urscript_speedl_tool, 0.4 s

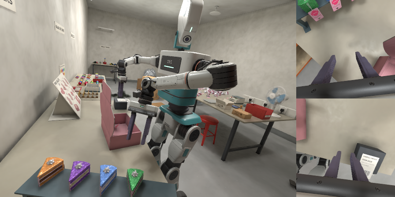R -195 335 1099, 0 100 0, -45 0 89, 29. L -8 360 527, -11 92 -36, -92 4 39, 62. Base. Camera 1236, 4 29 96, 99 -13 0

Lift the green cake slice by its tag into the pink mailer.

speedl(in_tool([0.000, 0.000, 0.000, 0.00, 0.00, 0.00]), a=5) # right
rq_move(198) # right
speedl(in_tool([0.232, -0.129, 0.092, 0.18, 0.20, -0.58]), a=5) # left
rq_move(132) # left
set_base([0.000, 0.000, 0.000])
